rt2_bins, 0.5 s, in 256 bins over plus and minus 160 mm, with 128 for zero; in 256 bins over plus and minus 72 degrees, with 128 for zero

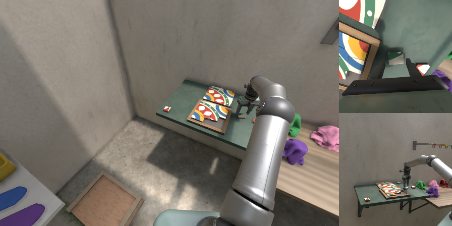R 679 -284 45, 0 0 -100, 8 -100 0, 59. Camera 14 154 666, 72 4 -70, 5 -100 0

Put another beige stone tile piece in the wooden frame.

0 128 127 118 128 128 128 119
